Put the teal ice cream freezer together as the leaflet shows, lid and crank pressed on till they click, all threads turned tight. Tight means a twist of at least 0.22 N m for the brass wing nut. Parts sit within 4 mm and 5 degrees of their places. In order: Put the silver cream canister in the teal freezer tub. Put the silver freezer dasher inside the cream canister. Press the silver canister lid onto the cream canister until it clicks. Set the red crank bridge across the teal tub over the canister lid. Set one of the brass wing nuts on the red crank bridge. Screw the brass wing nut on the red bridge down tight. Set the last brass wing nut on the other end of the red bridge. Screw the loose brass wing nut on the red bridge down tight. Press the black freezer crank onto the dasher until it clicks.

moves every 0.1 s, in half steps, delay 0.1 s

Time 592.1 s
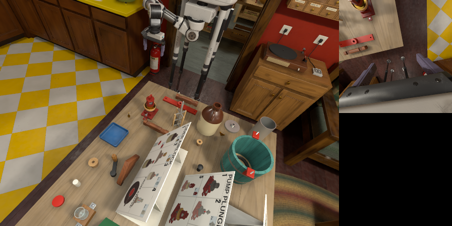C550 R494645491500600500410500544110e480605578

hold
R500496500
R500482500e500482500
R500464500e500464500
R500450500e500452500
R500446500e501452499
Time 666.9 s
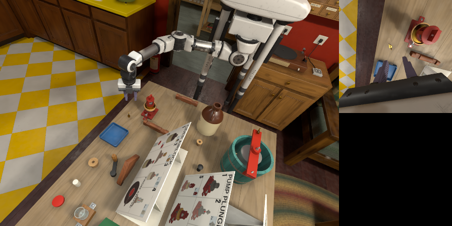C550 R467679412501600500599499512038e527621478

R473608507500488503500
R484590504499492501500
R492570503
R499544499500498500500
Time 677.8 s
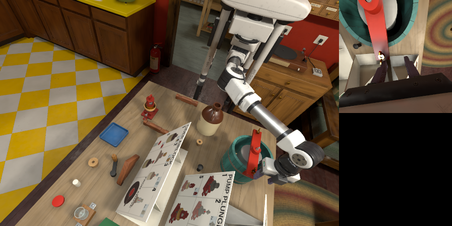C550 R614660307500600500597500475046e578605388

R479500536500486500500
R500500540500486500500
R512498545500486500500
R517498551500486500500
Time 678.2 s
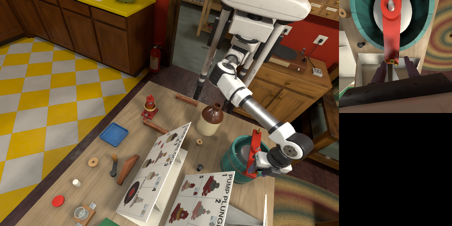C550 R614660314500600500599500483047e570603393

R524498535500486500500
R533500515501486499500
R541502495501486499500
R541502484500486500500
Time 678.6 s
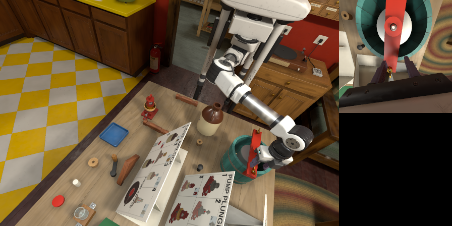C550 R619660318500600500600500493047e569603394

R527502476500486500500
R507500467500486500500
R495500459500486500500
R491502455500486500500
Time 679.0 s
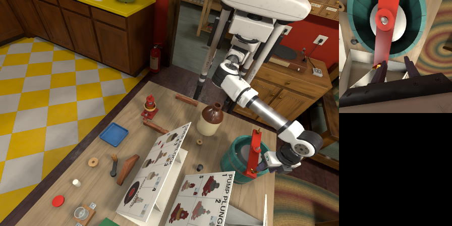C550 R622660312500600500600500503047e576604390

R483502466500486500500
R470502485500486500500
R460498503500486500500
R456498513499486501500
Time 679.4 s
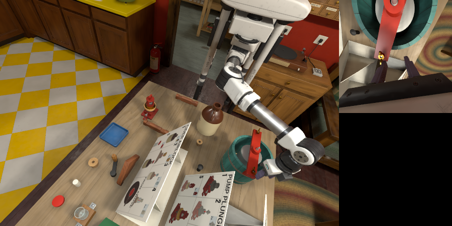C550 R618660308500600501599500513046e577605389

R468500524499486501500
R485500536500486500500
R495500548500486500500
R498500554500486500500e456502527
